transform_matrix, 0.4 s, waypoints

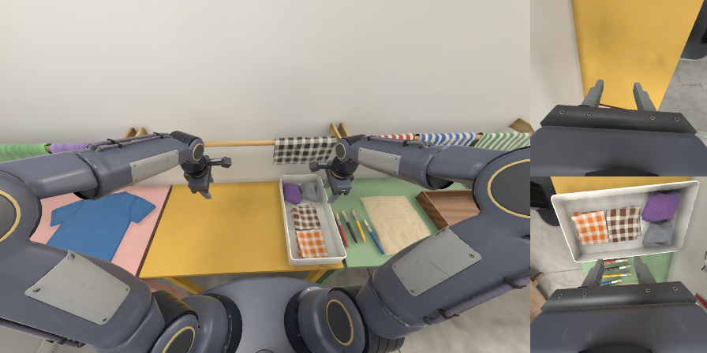R 421 -258 274, 7 0 -100, 100 -1 7, 54. L 443 174 306, 20 0 -98, -98 1 -20, 55. Base. Head -3 49. Camera 50 -4 803, 66 -3 -75, -5 -100 0
right matrix: 0.012 0.997 0.070 0.421 1.000 -0.012 -0.002 -0.258 -0.001 0.070 -0.998 0.274; gripper: 0.054
left matrix: -0.008 -0.980 0.196 0.443 -1.000 0.009 0.004 0.174 -0.006 -0.196 -0.981 0.306; gripper: 0.055
base: 0.000 0.000 0.000
head: -0.052 0.849

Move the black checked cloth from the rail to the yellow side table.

right matrix: 0.012 0.990 0.144 0.486 1.000 -0.011 -0.003 -0.277 -0.002 0.144 -0.990 0.369
left matrix: -0.012 -0.948 0.317 0.470 -1.000 0.013 0.002 0.049 -0.006 -0.317 -0.948 0.378
head: -0.054 0.849
